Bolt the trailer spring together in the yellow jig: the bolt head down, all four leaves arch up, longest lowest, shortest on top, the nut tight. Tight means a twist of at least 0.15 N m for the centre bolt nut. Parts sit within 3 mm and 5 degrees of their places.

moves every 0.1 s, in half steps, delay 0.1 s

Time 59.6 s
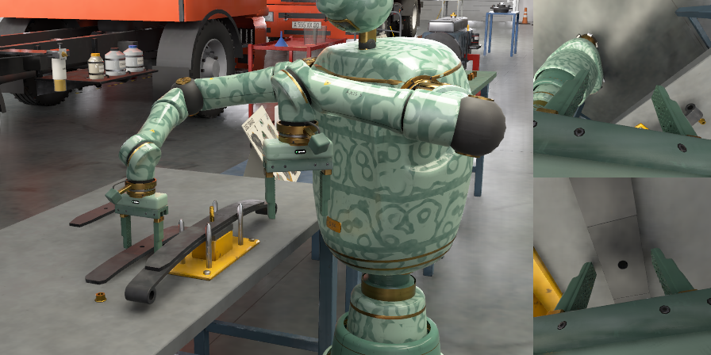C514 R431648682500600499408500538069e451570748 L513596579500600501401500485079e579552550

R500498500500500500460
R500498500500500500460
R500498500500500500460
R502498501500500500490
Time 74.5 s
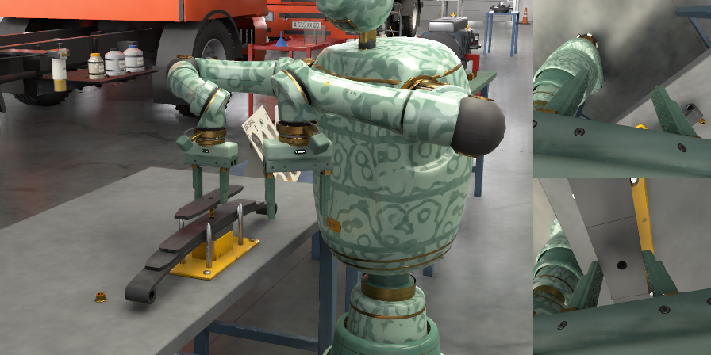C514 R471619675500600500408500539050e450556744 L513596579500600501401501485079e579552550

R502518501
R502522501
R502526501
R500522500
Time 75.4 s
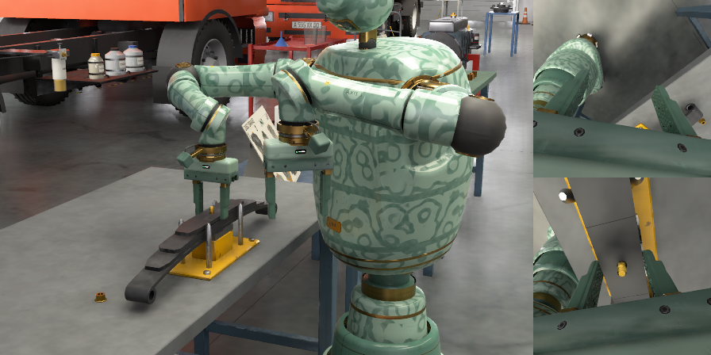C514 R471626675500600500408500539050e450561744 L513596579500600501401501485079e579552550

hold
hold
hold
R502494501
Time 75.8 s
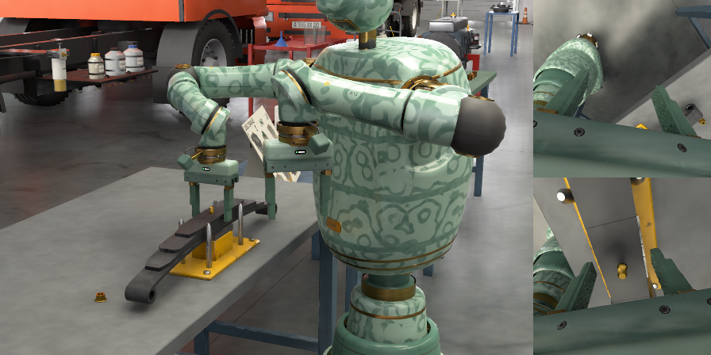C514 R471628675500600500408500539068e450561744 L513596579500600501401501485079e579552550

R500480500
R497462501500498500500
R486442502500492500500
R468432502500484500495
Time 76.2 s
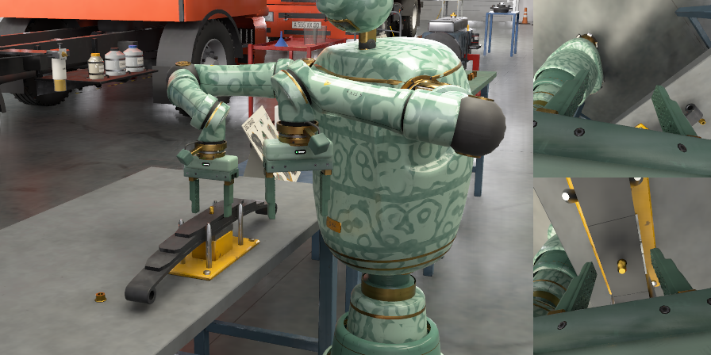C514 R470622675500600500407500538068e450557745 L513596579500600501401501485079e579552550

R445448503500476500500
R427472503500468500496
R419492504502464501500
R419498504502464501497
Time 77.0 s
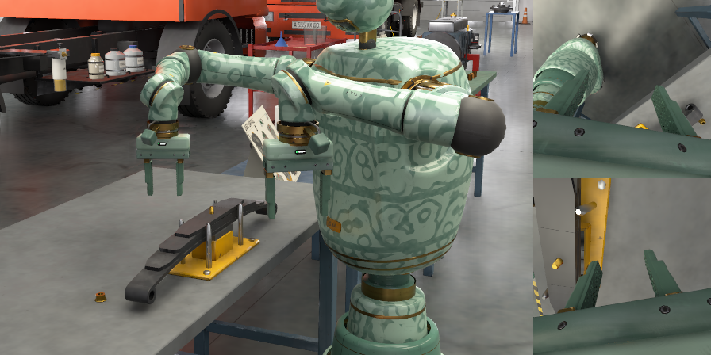C514 R441615676500600500400500494053e451551747 L513596579500600501401500485079e579552550

R420534502502464501500
R420542502499464502497
R420552502499464502500
R422560503499464502500
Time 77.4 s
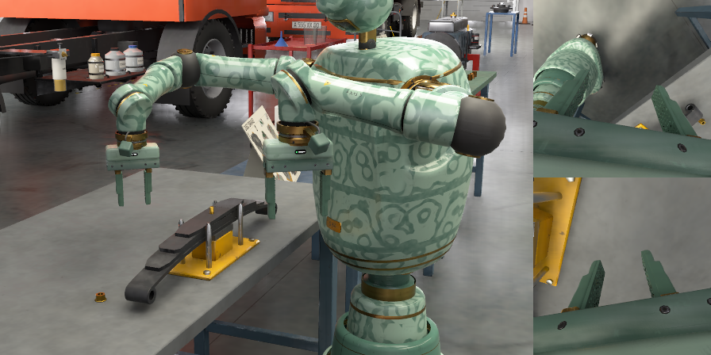C514 R424622676501600500405501469047e450554741 L513596579500600501401500485079e579552550

R429562502501468503500
R440556503501472503497
R457542501499480502500
R473528500499488502500
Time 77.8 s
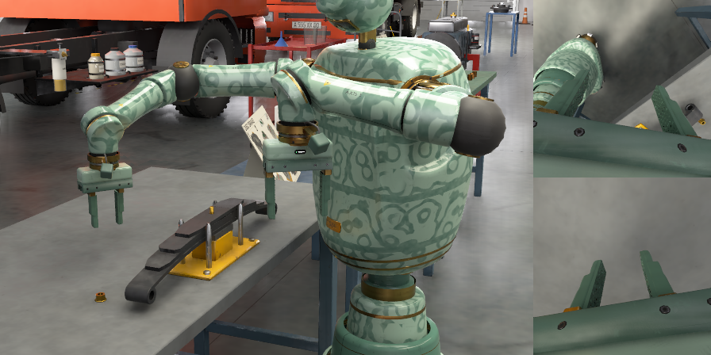C514 R410634676500600500414501449044e449561734 L513596579500600501401500485079e579552550

R487514500499494502500
hold
hold
hold
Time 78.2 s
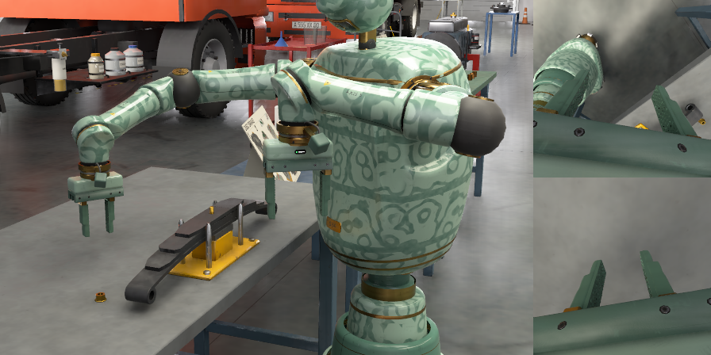C514 R407637676500600500416500445044e450563732 L513596579500600501401500485079e579552550

B501503501
B503512501
B507524501
B510537500
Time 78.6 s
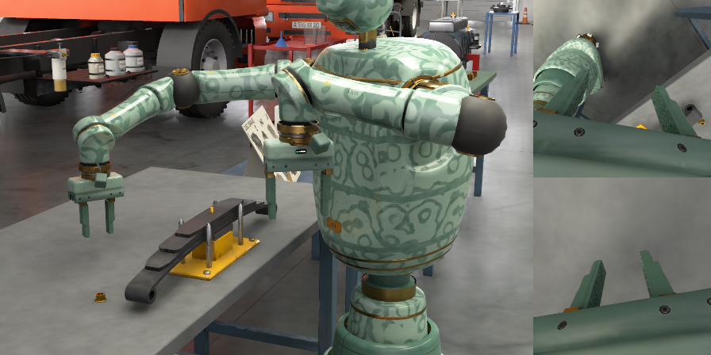C514 R408637674500600499416500445044e450563727 L514595577500600501401501485079e580552545

B513547501
B515555501
B517561501
B518563501
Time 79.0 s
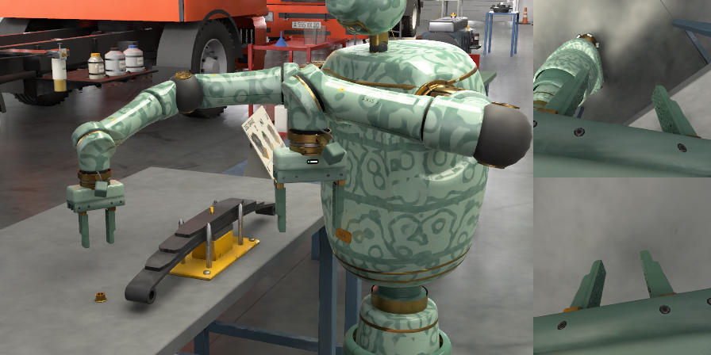C514 R412637652500600499416500445044e455563705 L519595555500600501401501485079e585552523

B517561501
B516557501
B514550501
B511539501
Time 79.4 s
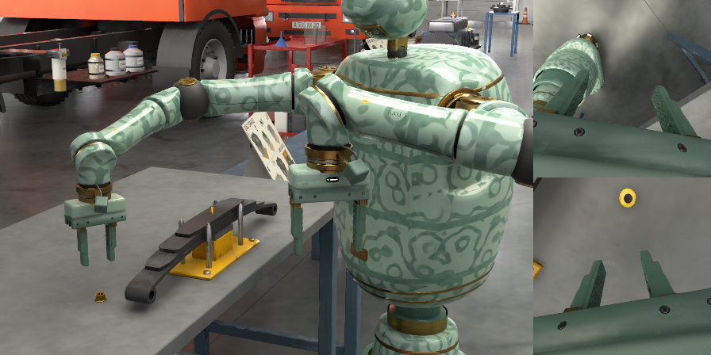C514 R418637623500600500417500445044e460563680 L525596527500600501401500484079e591552499

B507527500
B504514500
hold
hold
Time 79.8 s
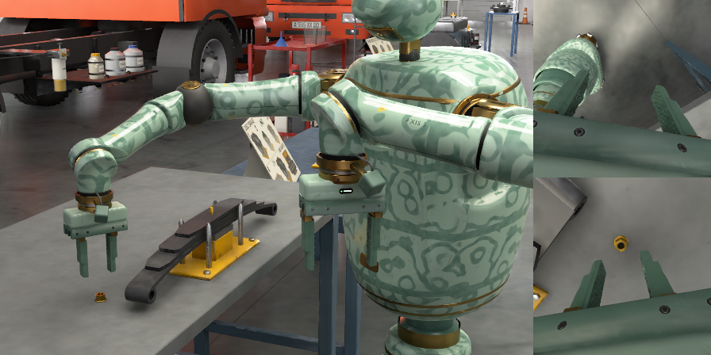C514 R420637616500600500417500445044e461563672 L526596520500600501401500484079e592552491

hold
hold
hold
hold
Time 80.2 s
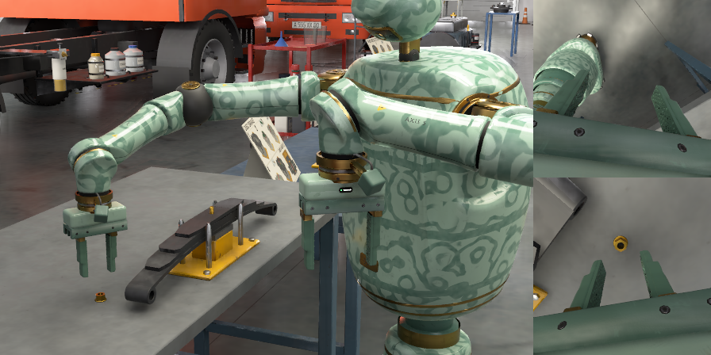C514 R419637616500600500417500445044e461563672 L526596520500600501401501484079e592552491

R502506501500506500497
R503512499500514500500
R504520497500522500500
R504526497500528500494
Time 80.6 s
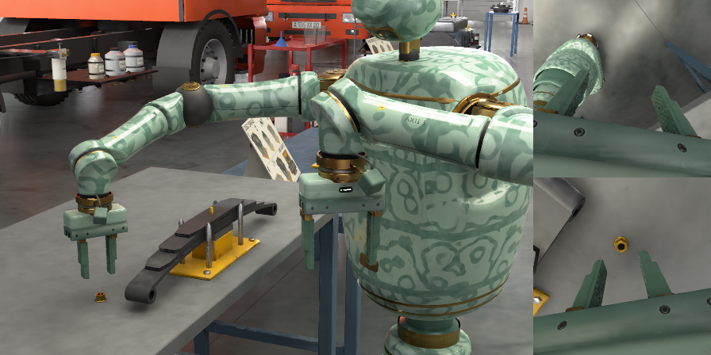C514 R420640616500600500412500452041e461564672 L526596520500600501401501484079e592552492

R504536497500528500500
R504540497500522500500
R503536499500512500500
R500528500
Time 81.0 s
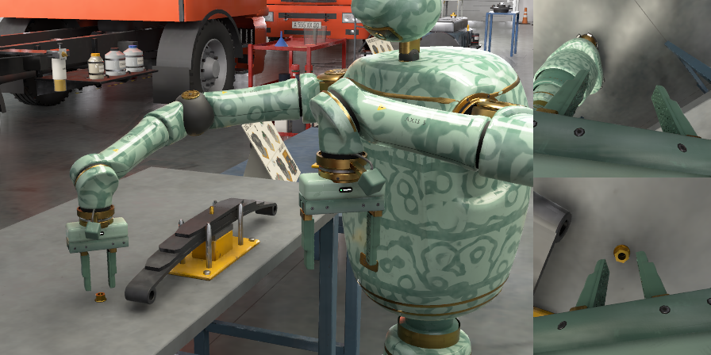C514 R420647616500600500406500466035e462569670 L526596520500600501401501484079e592552492

R500516500
R502504501499500502500
hold
R500498500500500500465
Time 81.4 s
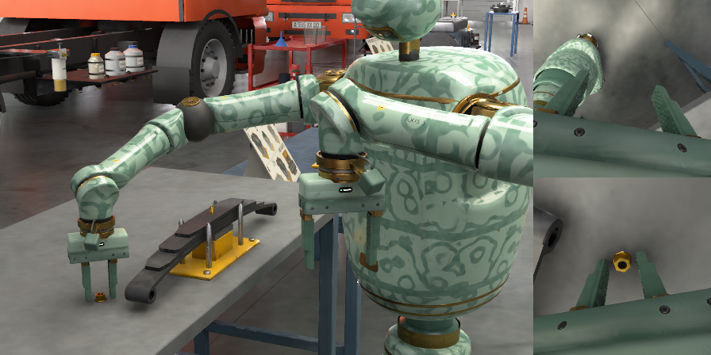C514 R420650616500600500406500467035e462570670 L526596520500600501401501484079e592552492

hold
hold
hold
hold
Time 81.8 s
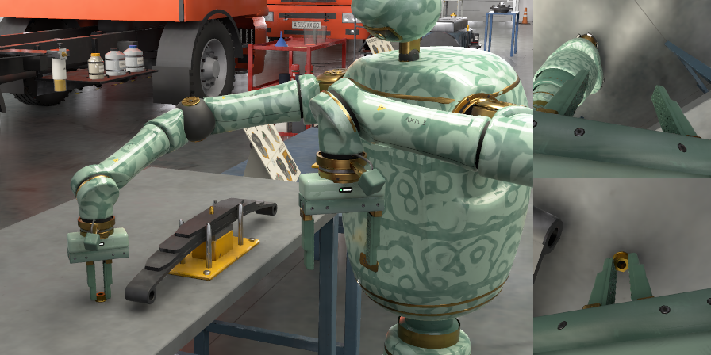C514 R420650616500600500406500467016e462570670 L526596520500600501401501484079e592552492

hold
R502480501500494500500
R504458502500488500500
R507434508500478500500
R517422520500472500500
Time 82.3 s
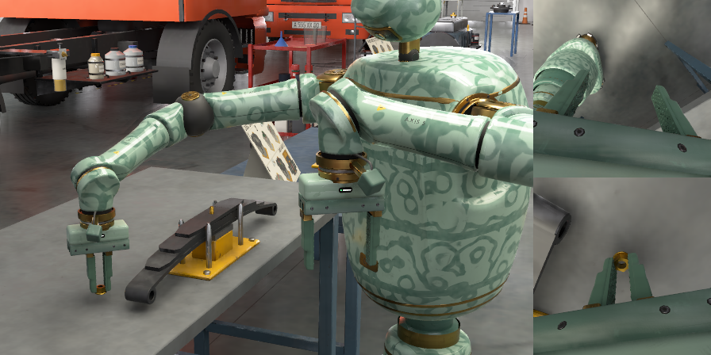C514 R421642616500600500409500459016e461566672 L526596520500600501401501484079e592552492

R532422539500468500500
R546432555500466500500
R558444568501464498500
R564450573501464498500
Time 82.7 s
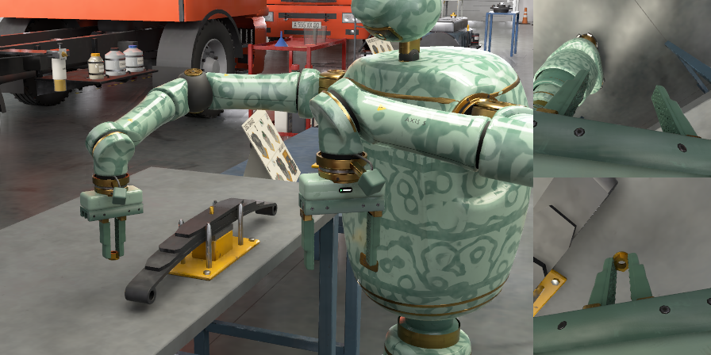C514 R429628626499600499421498438016e462555689 L526596520500600501401501484079e592552492

R566454574502466496500
R564454573504466497500
R565456576503464499500
R565462576501464498500
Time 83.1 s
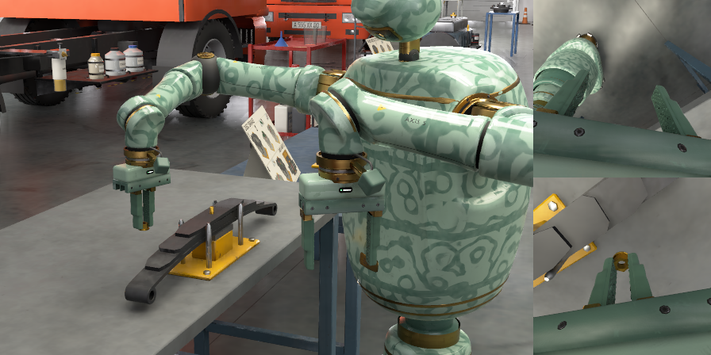C514 R442618641499600500439499421016e468550708 L526596520500600501401501484079e592552492

R565468576501462498500
R562474572503464499500
R561482569503464499500
R559488568501464498500
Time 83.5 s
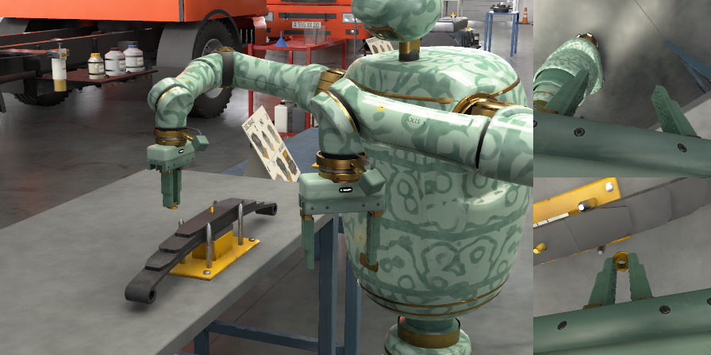C514 R455613656498600499462499407016e478549725 L526596520500600501401501484079e592552492

R558494568501462498500
R556496567503464499500
R552502560503466499500
R545504552503470499500
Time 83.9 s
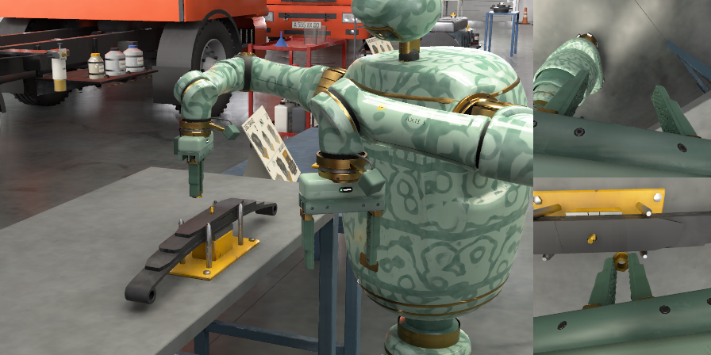C514 R466612670499600499487499401016e491555738 L526596520500600501401501484079e592552492

R533504537503478499500
R521504524501486498500
R512502513
R504500505501498498500
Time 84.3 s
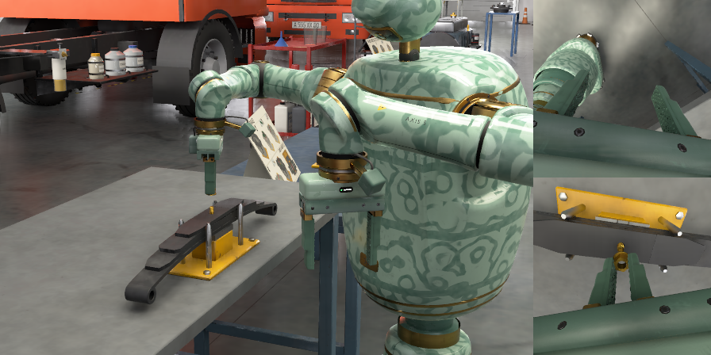C514 R471613675499600499499499400016e497559743 L526596520500600501401501484079e592552492

hold
hold
R499506502500506500500
R499514502500512500500
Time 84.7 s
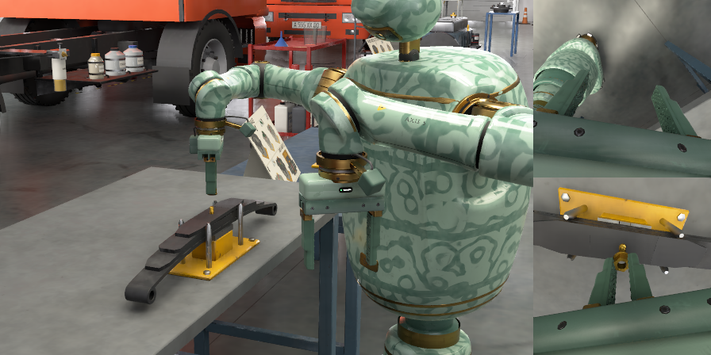C514 R471613675500600500498500400016e497559743 L526596520500600501401500484079e592552492

R498520499500514500500
R498524499499514502500
R498524499
R500520500
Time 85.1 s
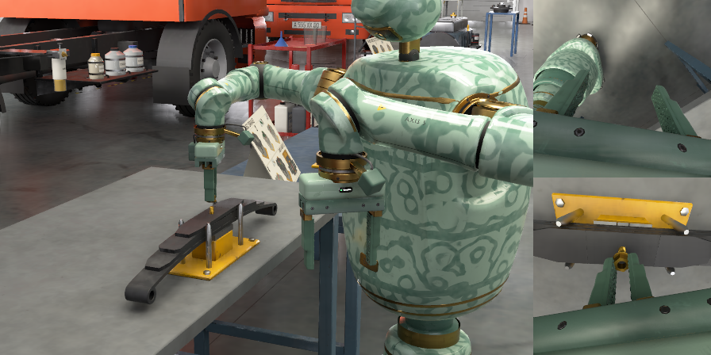C514 R470618675499600499489499401016e497560743 L526596520500600501401501484079e592552492

R502518501
R502518501
R500518500
R500516500
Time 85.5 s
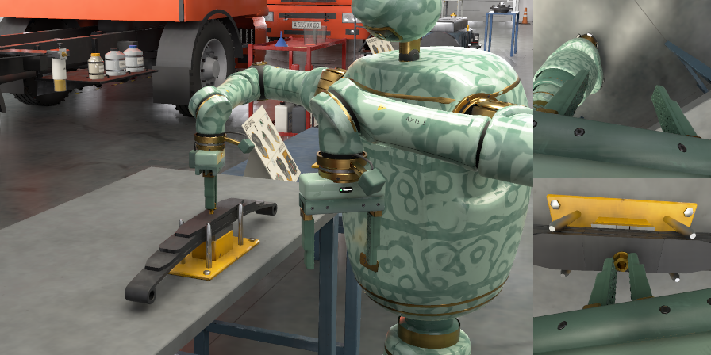C514 R470622675499600499489499401016e497560743 L526596520500600501401500484079e592552492

R499508502
R499504502
hold
hold
R499504502500546500500
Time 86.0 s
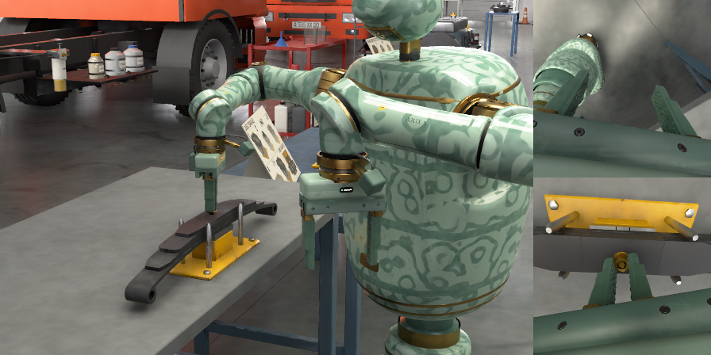C514 R470622675500600499489499401016e497560743 L526596520500600501401500484079e592552492

R499504502500592500500
R499504502500614500500
R499502502498618499500
R498502499497616501500
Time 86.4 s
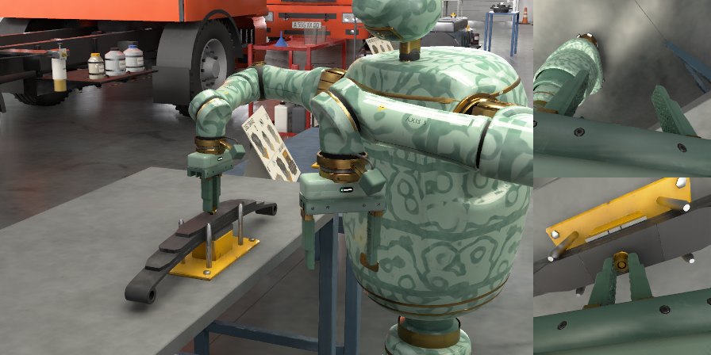C514 R470622675500600500425500434016e496560742 L526596520500600501401500484079e592552492

R498502499497616501500
R498502499497618501500
R498502499497618501500
R496502498499618502500
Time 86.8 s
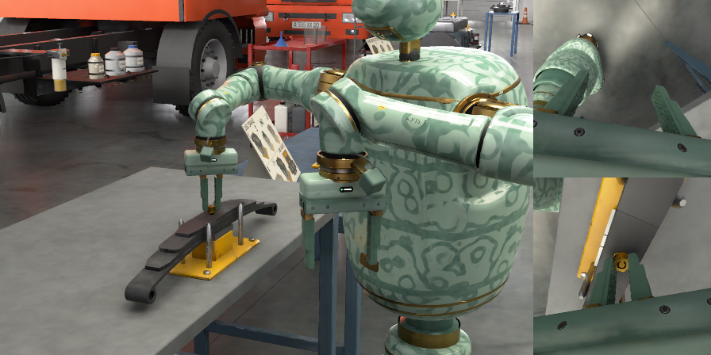C514 R471623675500600500400500500016e497560742 L526596520500600501401500484079e592552492

R496502500499618502500
R496502500496616503500
R496502500498616504500
R496502500499618502500
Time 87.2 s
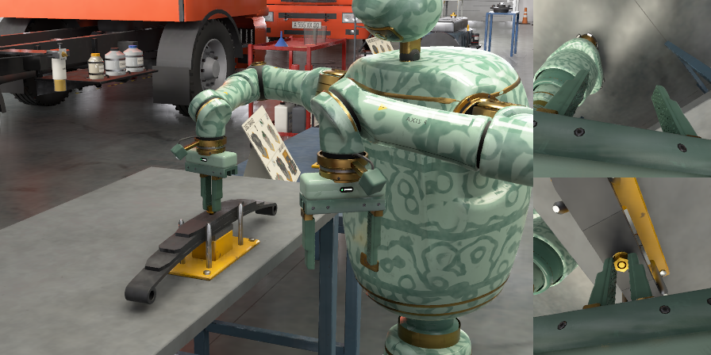C514 R471623675500600500441500580016e497560742 L527596520500600501401500484079e592552492

R494502499499618502500
R494502499499616502500
R495502502499618502500
R495502502499616502500
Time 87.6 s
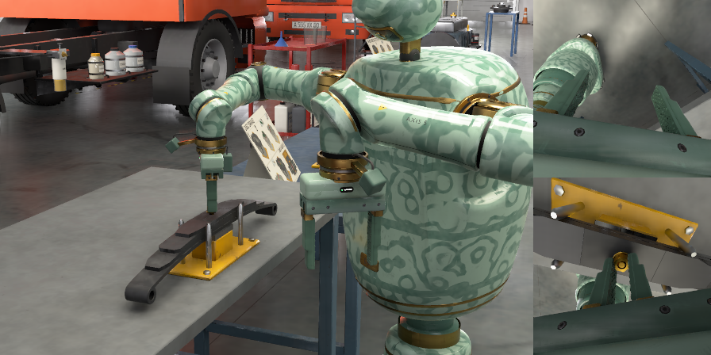C514 R471623675500600500510500600016e496560742 L527595520500600501401500484079e592552492

R495502502499616502500
R495502502499618502500
R495502502499618502500
R495502502499618502500
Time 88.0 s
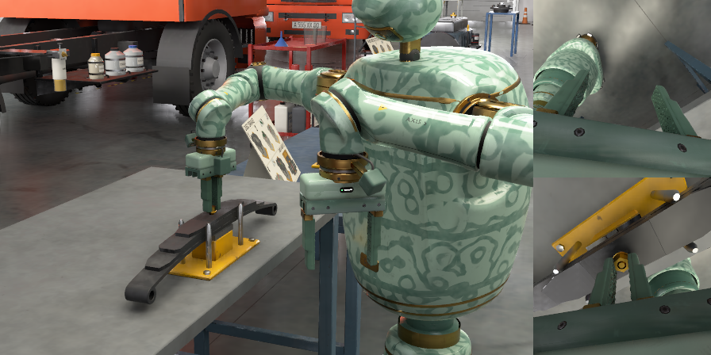C514 R471623675500600500580500560016e496560742 L526596520500600501401500484079e592552492

R496502503499616502500
R496502503499608502500
R496502503499592502500
R496500503499558502500
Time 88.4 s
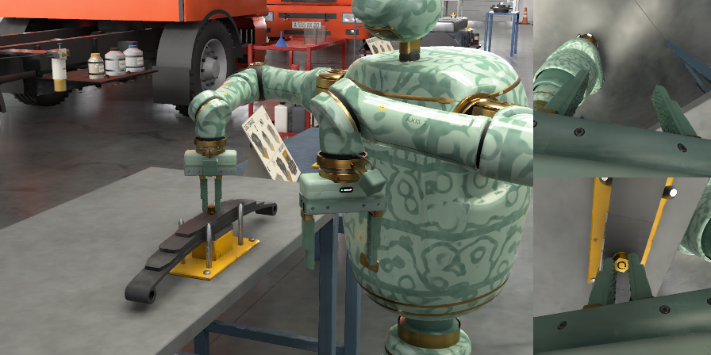C514 R471623675500600500599500486016e496560742 L526596520500600501401500484079e592552492

R496500503499524502500
hold
hold
R498500504499502502511
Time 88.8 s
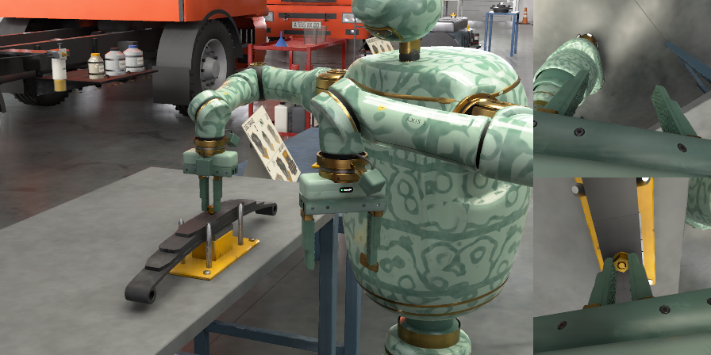C514 R471623675500600500595500469016e496560742 L526596520500600501401500484079e592552492

hold
hold
R500500500
R500500500502492501500
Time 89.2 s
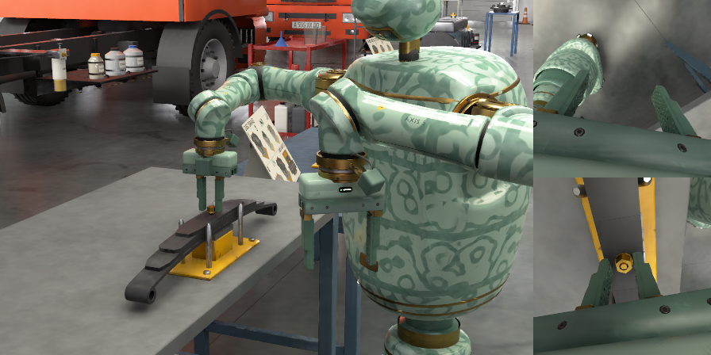C514 R470623675500600499595500468027e497560743 L526596520500600501401500484079e592552492

R500500500502452501500
R500498500500410500500
R502498501500388500500
R502500501502386501500
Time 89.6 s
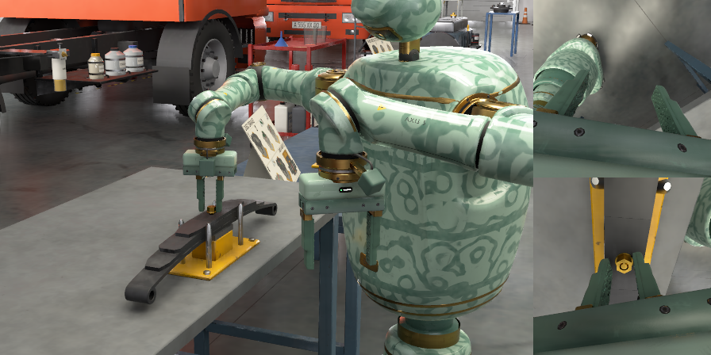C514 R470623675500600500599500511027e497560742 L526596520500600501401501484079e592552492

R500500500502386501500
R500500500502386501500
R500498500502384501500
R502498501502384501500
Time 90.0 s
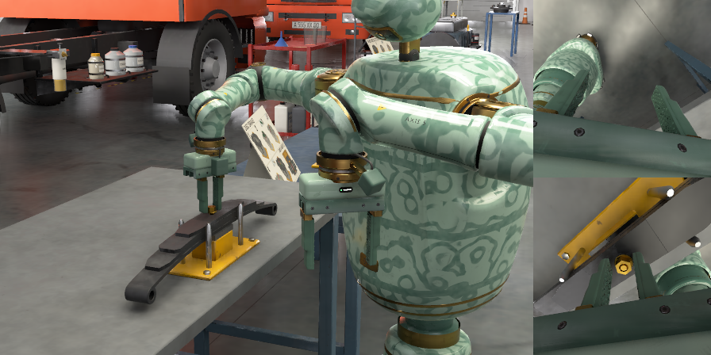C514 R470623675499600500560500580027e496560742 L526596520500600501401501484079e592552492

R502500501500384500500
R500500500500384500500
R500500500502384501500
R500498500502384501500
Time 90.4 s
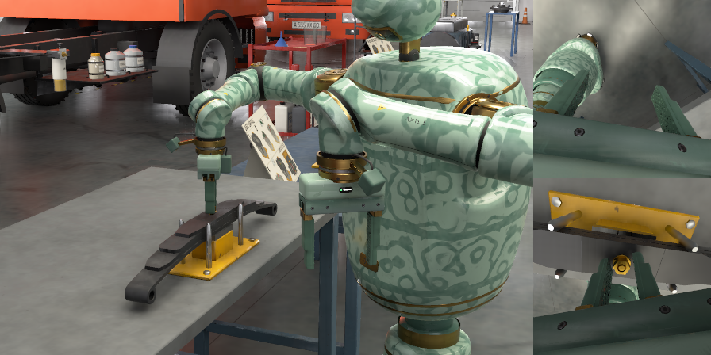C514 R470623675500600499480500598027e497560742 L526596520500600501401500484079e592552492

R500498500502384501500
R502500501502386501500
R502500501502384501500
R500500500500384500500
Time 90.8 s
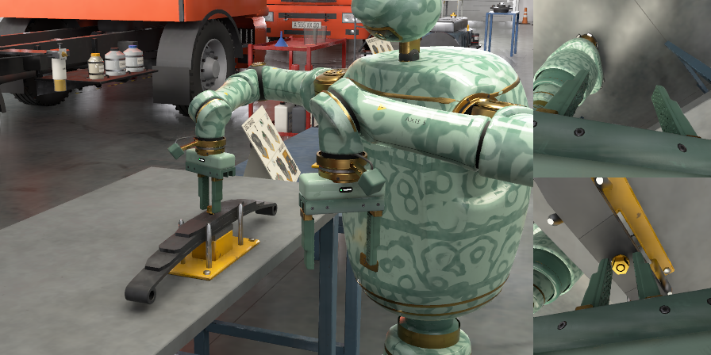C514 R470623675499600500414499551027e497560742 L526596520500600501401501484079e592552492

R500498500501386498500
R500498500502384501500
R500500500502382501500
R502500501502384501500
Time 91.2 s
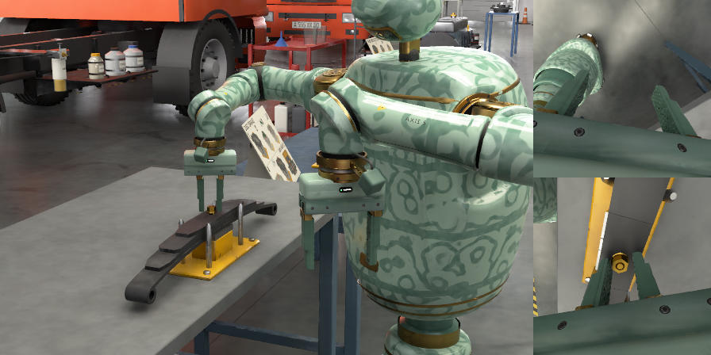C514 R470623675499600500405499470027e497560742 L526596520500600501401501484079e592552492

R502500501502386501500
R500498500502386501500
R500498500503384499500
R500500500503388499500
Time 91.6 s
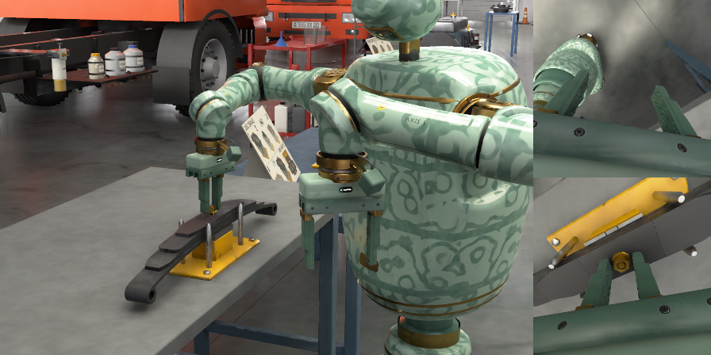C514 R470623675499600500458499409027e497560742 L526596520500600501401500484079e592552492

R502500501500406500500
R502500501500430500500
R502498501500462500500
hold
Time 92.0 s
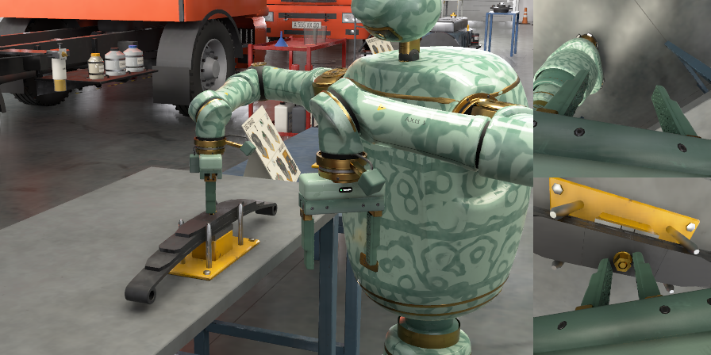C514 R470623675499600499519500402027e497560743 L526596520500600501401500484079e592552492

R500500500
R500500500500500500473
hold
hold
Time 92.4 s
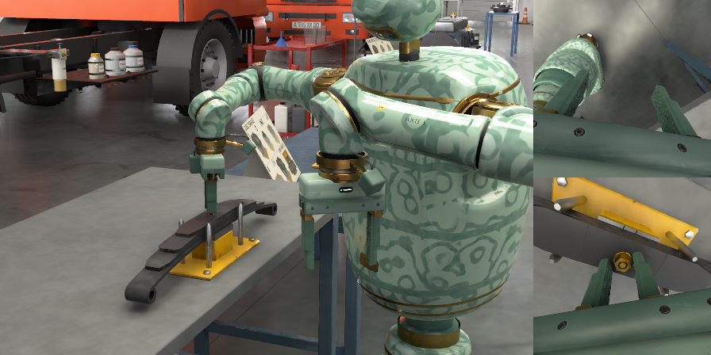C514 R470623675500600499520499402017e497560742 L526596520500600501401501484079e592552492

hold
R500500500500508500500
R500500500500546500500
R500500500500590500500
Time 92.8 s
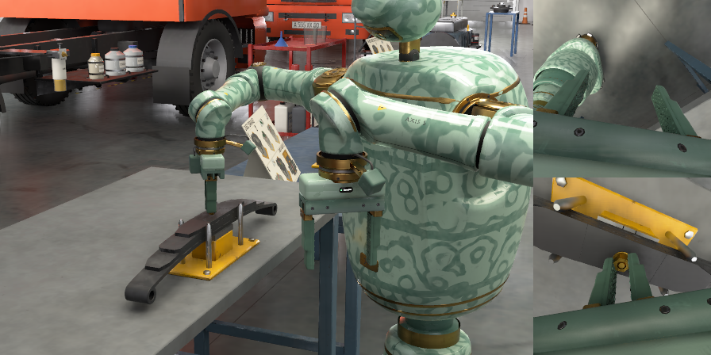C514 R470623675499600500515500401016e496560742 L526596520500600501401500484079e592552492

R500500500498612499500
R500500500497614501500
R500500500497616501500
R500500500497616501500
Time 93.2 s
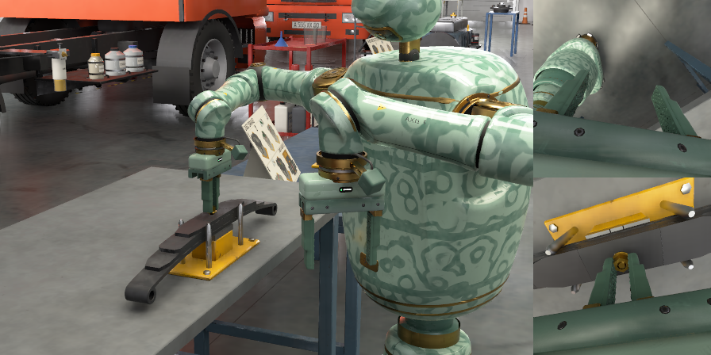C514 R470623675500600500440500420016e496560742 L526596520500600501401500484079e592552492

R498500499497614501500
R498500499497616501500
R497500496497614501500
R496500498498616504500
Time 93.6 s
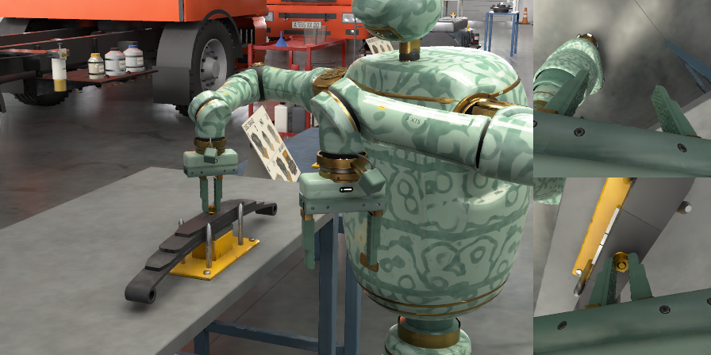C514 R471623676501600500400501490016e496560742 L526595520500600501401500484079e592552492

R496500498498616504500
R496500498498616504500
R495500497499616502500
R494500499499616502500
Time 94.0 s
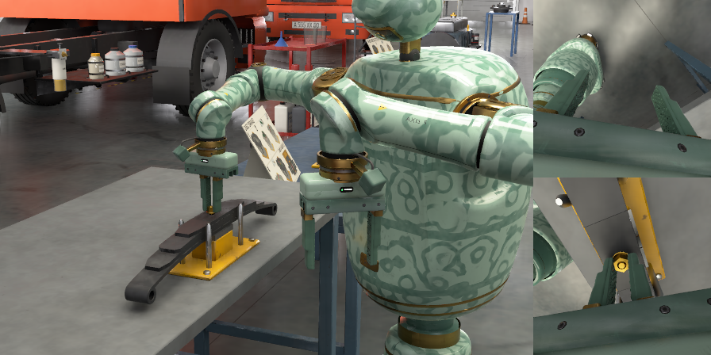C514 R471623675501600500426500567016e496561742 L526595520500600501401500484079e592552492

R494500499498616504500
R494500499498614504500
R493500501498616504500
R493500501499614502500
